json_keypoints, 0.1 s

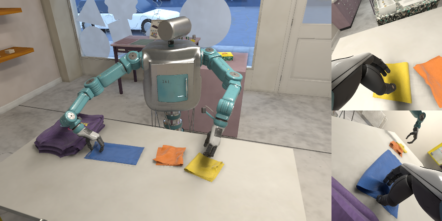R 502 -448 816, 2 5 -100, 26 96 5, 41, tips 15 19 124, 21 74 125, 4 76 125. L 661 128 901, -31 -32 -90, -95 10 29, 34, tips 15 -22 124, 21 -71 125, 4 -71 125. Base. Camera 1570 -63 1618, -88 1 -48, 3 100 -4
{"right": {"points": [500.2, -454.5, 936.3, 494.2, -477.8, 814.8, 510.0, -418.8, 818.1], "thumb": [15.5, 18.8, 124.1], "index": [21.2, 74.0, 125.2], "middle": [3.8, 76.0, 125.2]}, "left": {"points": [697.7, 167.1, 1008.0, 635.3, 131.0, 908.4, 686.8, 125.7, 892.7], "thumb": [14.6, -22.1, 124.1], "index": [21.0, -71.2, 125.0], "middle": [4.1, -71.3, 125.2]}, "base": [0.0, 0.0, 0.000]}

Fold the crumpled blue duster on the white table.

{"right": {"points": [500.2, -453.1, 931.2, 499.1, -455.8, 810.7, 505.0, -433.9, 812.3], "thumb": [17.6, 47.9, 116.0], "index": [20.2, 56.2, 120.7], "middle": [4.8, 65.3, 122.6]}, "left": {"points": [698.4, 166.8, 1007.8, 635.9, 130.7, 908.2, 687.5, 125.4, 892.4], "thumb": [14.7, -21.9, 124.2], "index": [20.9, -70.7, 125.0], "middle": [4.1, -70.9, 125.2]}, "base": [0.1, 0.2, 0.001]}
